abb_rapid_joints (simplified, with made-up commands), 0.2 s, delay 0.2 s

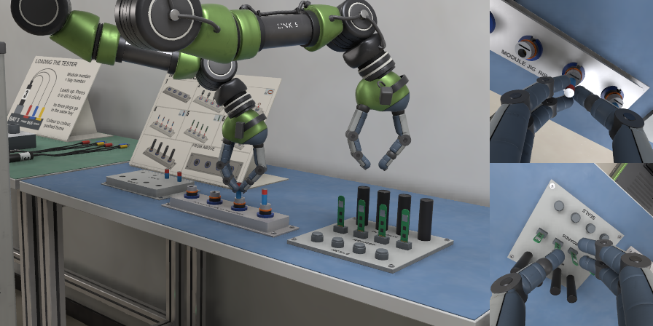R joints 17 0 95 -22 -66 -146, 473 -385 168, -9 1 -100, -65 75 7, 15, tips 0 -16 145, 12 16 147, -12 16 147. L joints -38 11 67 20 -47 143, 449 -90 77, -3 8 -100, 43 -90 -9, 0, tips 0 9 145, 12 -10 147, -12 -4 145. Torso joints 836. Base. Camera -533 -1002 388, 72 66 -20, 68 -73 2
T_ROB_R: MoveAbsJ [17.2,-0.1,95.3,-22.5,-66.2,-145.6], v10, fine, tool0;
T_ROB_R: g_MoveTo 15.1;
T_ROB_R: Set_thumb [0.0,-16.4,145.5];
T_ROB_R: Set_index [11.5,15.8,146.7];
T_ROB_R: Set_middle [-11.5,15.9,146.9];
T_ROB_L: MoveAbsJ [-37.7,10.6,67.1,20.0,-47.1,143.2], v10, fine, tool0;
T_ROB_L: g_MoveTo 0.0;
T_ROB_L: Set_thumb [0.0,9.2,145.1];
T_ROB_L: Set_index [11.5,-10.1,147.5];
T_ROB_L: Set_middle [-11.5,-4.4,144.7];
Set_torso [835.6];
Set_base [0.0,0.0,0.0];

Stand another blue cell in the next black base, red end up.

T_ROB_R: g_MoveTo 14.7;
T_ROB_R: Set_thumb [0.0,-15.8,145.0];
T_ROB_R: Set_index [11.5,15.7,146.7];
T_ROB_R: Set_middle [-11.5,15.1,146.1];
T_ROB_L: MoveAbsJ [-37.7,10.7,67.1,20.1,-47.1,143.2], v10, fine, tool0;
T_ROB_L: g_MoveTo 5.4;
T_ROB_L: Set_thumb [0.0,13.3,144.9];
T_ROB_L: Set_index [11.5,-13.3,147.3];
T_ROB_L: Set_middle [-11.5,-7.9,144.7];
Set_base [0.1,0.1,0.0];
